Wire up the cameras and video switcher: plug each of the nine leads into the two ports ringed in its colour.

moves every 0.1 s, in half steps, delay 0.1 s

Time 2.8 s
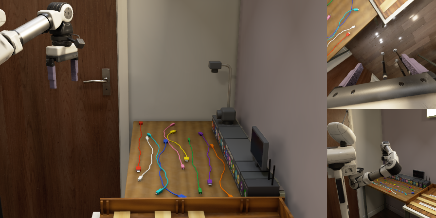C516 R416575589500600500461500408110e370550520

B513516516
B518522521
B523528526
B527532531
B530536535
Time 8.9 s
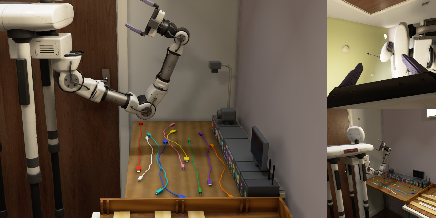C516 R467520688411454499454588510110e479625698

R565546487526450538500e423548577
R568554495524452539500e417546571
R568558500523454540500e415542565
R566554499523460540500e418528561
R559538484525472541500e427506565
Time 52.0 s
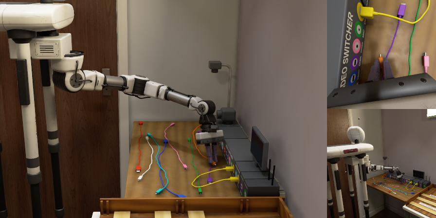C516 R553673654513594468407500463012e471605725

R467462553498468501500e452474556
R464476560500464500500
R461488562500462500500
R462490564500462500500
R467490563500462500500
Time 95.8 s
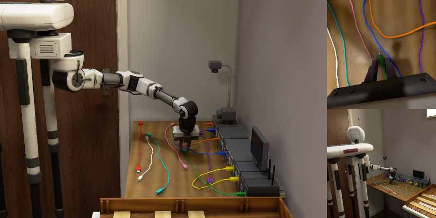C516 R524676689495594535599500513022e464604733

R500506500
R500506500500500500478
Re501492502
hold
hold
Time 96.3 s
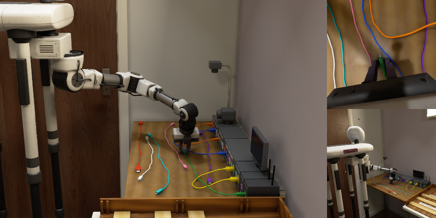C516 R524677690495593535599500513022e464604732

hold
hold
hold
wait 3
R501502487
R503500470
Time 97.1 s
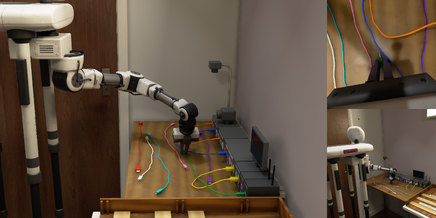C516 R524677690495593535599500513011e464604732

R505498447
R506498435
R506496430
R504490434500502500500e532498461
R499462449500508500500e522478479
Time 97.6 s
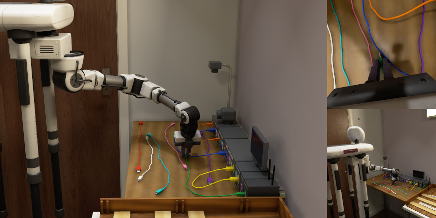C516 R525677676495593535599500513011e470606725

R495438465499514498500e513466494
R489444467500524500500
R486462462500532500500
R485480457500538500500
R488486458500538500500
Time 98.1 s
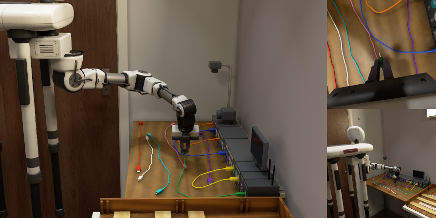C516 R523666665502593535600500496011e474600721

R490488461501536502500
R494488461501536502500e511484488
R498490463498538501500e510482489
R504492465498538501500e510482489
R508492467500536500500
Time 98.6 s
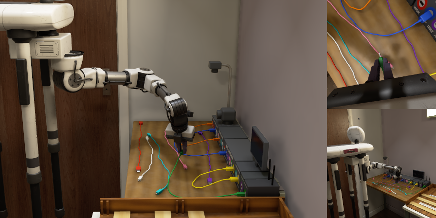C516 R520662655513594533593500462011e477597719

R514492470500536500500
R521494473500538500500
R526496474499538498500
R533498477499536498500
R539498480500536500500e506488491
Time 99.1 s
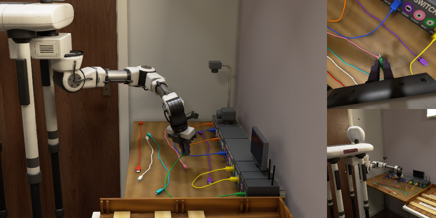C516 R524661647524593526574500433011e479594716

R546498483500538500500e506484491
R549500484500538500500e504488495
R547502485500538500500e505496492
R547502485500536500500e505498492
R547502485499536498500e505498492
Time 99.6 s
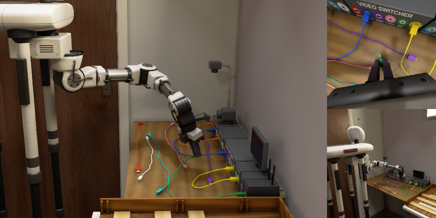C516 R536661642531594517547500412011e481591714

R547504485499538498500e505498492
R547506485500538500500
R548508486500536500500
R551518487500532500500
R553530490499528498500
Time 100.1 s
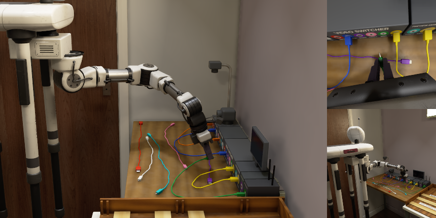C516 R549662637535594506516500401011e482591711

R546532495499518498500
R532528499e507512484
R519516500
R510506501500500500500
hold
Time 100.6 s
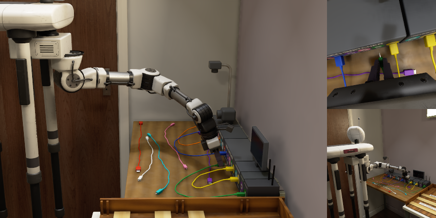C516 R559669636536593500502500400011e484596707

hold
hold
hold
hold
R503500501501500506500
R503498501500500512500
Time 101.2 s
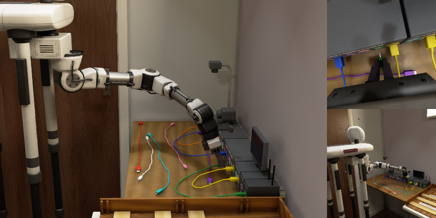C516 R559669636535594500502500400011e484596706

R503498501500500514500
R503498501500500514500
R504498500499502510500
R506500499
R510500501
